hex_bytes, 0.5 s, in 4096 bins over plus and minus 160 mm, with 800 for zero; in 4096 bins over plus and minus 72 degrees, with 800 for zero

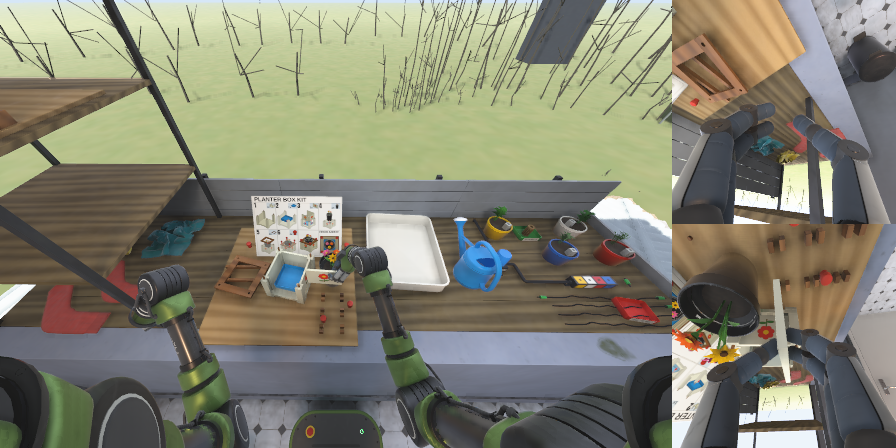R -8 715 442, -49 87 4, -8 1 -100, 2, tips 0 -11 144, 12 8 146, -12 9 146. L -500 674 277, -26 91 31, -67 6 -74, 20, tips 0 19 145, 12 -18 147, -12 -18 147. Base. Head 0 46. Camera 928, 0 72 70, 100 0 0

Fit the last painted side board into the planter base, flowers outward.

27989D9518577FB894FFF800800800800800800800800800800800800800800800D77800800800800800800800800800800800800800800
